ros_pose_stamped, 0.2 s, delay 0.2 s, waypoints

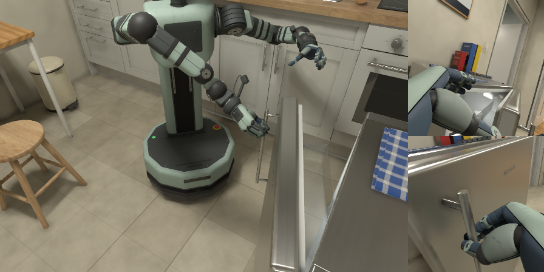R 560 187 743, 17 82 -55, 98 -21 0, 1, tips 13 32 103, 17 43 104, 4 48 105, -11 47 102. L 424 358 882, 56 -80 -22, -80 -46 -40, 81, tips 13 10 103, 18 -89 104, 3 -89 105, -11 -90 102. Camera 1231 -147 1337, -75 15 -65, 21 98 -3
right_pose: {position: {x: 0.5600, y: 0.1868, z: 0.7426}, orientation: {x: -0.682, y: -0.554, z: -0.371, w: 0.299}}
right_gripper: {position: 0.0010}
right_thumb: {thumb_x: 0.0132, thumb_y: 0.0321, thumb_z: 0.1033}
right_index: {index_x: 0.0168, index_y: 0.0432, index_z: 0.1044}
right_middle: {middle_x: 0.0039, middle_y: 0.0483, middle_z: 0.1054}
right_ring: {ring_x: -0.0106, ring_y: 0.0468, ring_z: 0.1022}
left_pose: {position: {x: 0.4245, y: 0.3582, z: 0.8819}, orientation: {x: 0.605, y: -0.495, z: 0.602, w: 0.165}}
left_gripper: {position: 0.0806}
left_thumb: {thumb_x: 0.0126, thumb_y: 0.0103, thumb_z: 0.1033}
left_index: {index_x: 0.0178, index_y: -0.0890, index_z: 0.1043}
left_middle: {middle_x: 0.0033, middle_y: -0.0895, middle_z: 0.1053}
left_ring: {ring_x: -0.0106, ring_y: -0.0901, ring_z: 0.1021}

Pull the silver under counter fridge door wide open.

right_pose: {position: {x: 0.5429, y: 0.1086, z: 0.7426}, orientation: {x: -0.675, y: -0.563, z: -0.366, w: 0.304}}
right_gripper: {position: 0.0000}
right_thumb: {thumb_x: 0.0132, thumb_y: 0.0407, thumb_z: 0.1003}
right_index: {index_x: 0.0168, index_y: 0.0383, index_z: 0.1024}
right_middle: {middle_x: 0.0037, middle_y: 0.0422, middle_z: 0.1025}
right_ring: {ring_x: -0.0106, ring_y: 0.0439, ring_z: 0.1018}
left_pose: {position: {x: 0.4243, y: 0.3575, z: 0.8820}, orientation: {x: 0.605, y: -0.495, z: 0.602, w: 0.165}}
